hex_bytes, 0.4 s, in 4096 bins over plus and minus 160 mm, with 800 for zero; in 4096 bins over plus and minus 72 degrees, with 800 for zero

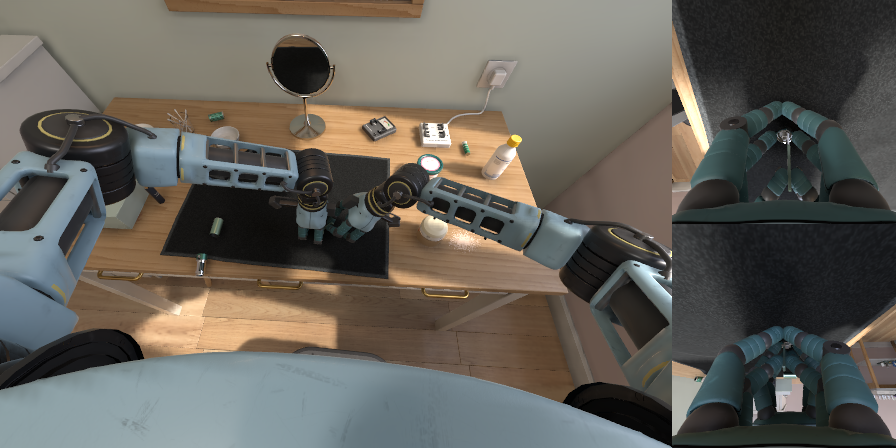R 3 580 322, -57 82 6, -10 0 -100, 0, tips 19 -7 131, 19 6 130, -19 8 131, -19 -8 131. L -59 598 322, -8 100 2, 9 -1 100, 0, tips 19 4 132, 19 -8 133, -19 -15 131, -19 17 131. Base. Head 6 60. Camera 618, 0 87 49, 100 0 0

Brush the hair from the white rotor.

8358067DF800800800FFF800800800800800800800800800800800800800800800800800800FFF800800800800800800800800800800800800800800800800800
